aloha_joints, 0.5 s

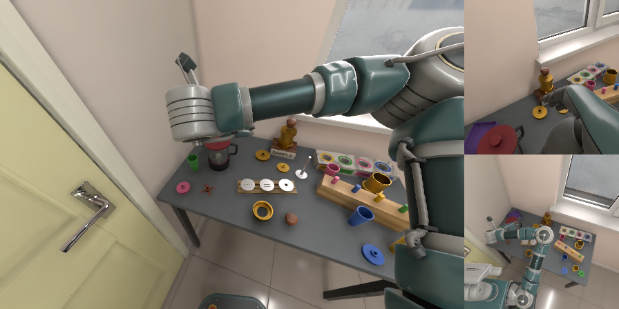R joints 116 15 -95 116 -114 108 -9, 511 51 334, 60 29 -74, 46 -89 2, 96, tips 15 -12 123, 21 106 124, 4 106 125, -13 107 122, -28 104 102. Torso joints 686. Base. Head 5 45. Camera 135 5 590, 71 6 -70, 8 -100 0
[2.029, 0.261, -1.664, 2.031, -1.994, 1.883, -0.155, 1.00, 0.015, -0.012, 0.123, 0.021, 0.106, 0.124, 0.004, 0.106, 0.125, -0.013, 0.107, 0.122, -0.028, 0.104, 0.102, 0.686, 0.000, 0.000, 0.000, 0.081, 0.778]

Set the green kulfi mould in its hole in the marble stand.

[1.770, 0.335, -1.343, 2.005, -2.231, 1.823, -0.624, 1.00, 0.015, -0.012, 0.123, 0.021, 0.106, 0.124, 0.004, 0.106, 0.125, -0.013, 0.107, 0.122, -0.028, 0.104, 0.102, 0.686, 0.000, 0.000, 0.000, 0.081, 0.778]
